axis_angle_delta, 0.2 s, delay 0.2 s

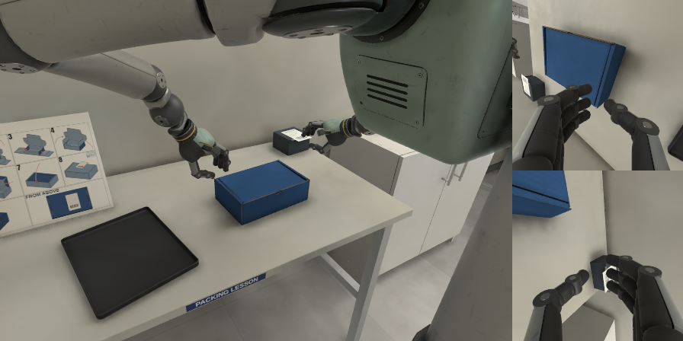R 611 -234 144, 83 22 -51, 53 0 85, 25, tips 0 -22 145, 23 21 146, 0 21 146, -23 20 147. L 534 163 158, 14 -52 -84, -22 82 -54, 19, tips 0 19 145, 23 -17 147, 0 -18 147, -23 -17 147. Base. Camera -189 439 577, 76 -43 -48, -48 -88 2

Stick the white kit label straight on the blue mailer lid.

right position: 5.7 -7.8 -1.6; rotation: -0.44 -0.70 -0.57 9.0; gripper: 2.5; thumb: 0.0 0.0 0.0; index: 0.0 0.1 0.1; middle: 0.0 0.0 0.0; ring: 0.0 0.1 0.1
left position: 0.0 0.0 0.0; rotation: -0.25 0.84 0.48 0.2; gripper: 2.0; thumb: 0.0 0.1 0.0; index: 0.0 0.0 0.0; middle: 0.0 0.0 0.0; ring: 0.0 0.0 0.0
base: 0.0 0.0 0.0
